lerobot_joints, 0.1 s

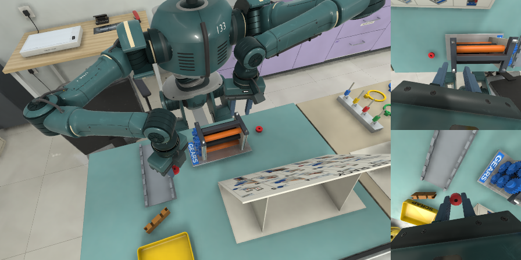R joints 90 52 -86 115 -89 94 -155, 413 -207 129, 0 -1 -100, -62 79 -1, 26. L joints 120 26 -104 124 -68 75 74, 313 53 178, 1 0 -100, -30 -95 0, 37. Torso joints 383. Base. Camera 690 -193 661, -59 14 -80, 32 95 -7
{"right_j1.pos": 89.8, "right_j2.pos": 52.0, "right_j3.pos": -86.0, "right_j4.pos": 114.6, "right_j5.pos": -89.1, "right_j6.pos": 94.1, "right_j7.pos": -155.4, "right_grip.pos": 23, "left_j1.pos": 119.5, "left_j2.pos": 25.8, "left_j3.pos": -104.4, "left_j4.pos": 124.0, "left_j5.pos": -68.4, "left_j6.pos": 75.0, "left_j7.pos": 74.3, "left_grip.pos": 34, "t1.pos": 382.5, "forward.pos": 0.0, "left.pos": 0.0, "turn_left.pos": 0.0}

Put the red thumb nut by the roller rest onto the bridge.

{"right_j1.pos": 92.7, "right_j2.pos": 43.8, "right_j3.pos": -84.3, "right_j4.pos": 116.6, "right_j5.pos": -84.8, "right_j6.pos": 96.4, "right_j7.pos": -156.0, "right_grip.pos": 21, "left_j1.pos": 122.8, "left_j2.pos": 31.0, "left_j3.pos": -109.3, "left_j4.pos": 128.2, "left_j5.pos": -68.5, "left_j6.pos": 72.6, "left_j7.pos": 98.0, "left_grip.pos": 34, "t1.pos": 382.7, "forward.pos": -0.2, "left.pos": 0.2, "turn_left.pos": 0.0}
